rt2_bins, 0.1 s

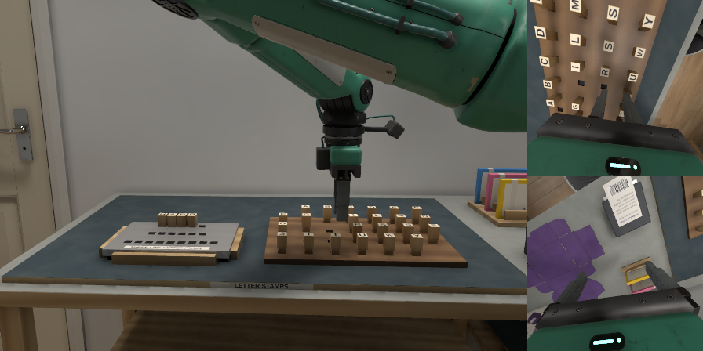R 574 64 246, 0 0 -100, 0 100 0, 110. L 389 513 90, 1 0 -100, -97 -25 -1, 29. Base. Camera -357 418 320, 93 30 -22, 30 -95 -1

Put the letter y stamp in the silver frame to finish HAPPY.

0 128 128 128 128 128 128 0 128 109 128 128 128 128 187 128 128 128
